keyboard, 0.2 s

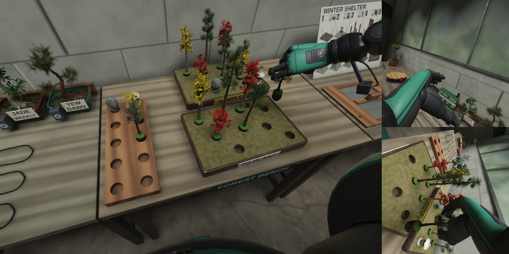R 292 337 493, -12 76 63, -98 0 -18, 35, tips 14 22 124, 23 71 125, 7 71 125, -10 43 56, -22 42 51. L -553 125 27, 2 43 90, 90 40 -20, 96, tips 15 12 123, 21 -106 124, 4 -106 125, -13 -107 122, -28 -104 102. Base. Head -17 48. Camera 1383, 1 78 63, 100 -1 0

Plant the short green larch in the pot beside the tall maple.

R> f15 s1 x15
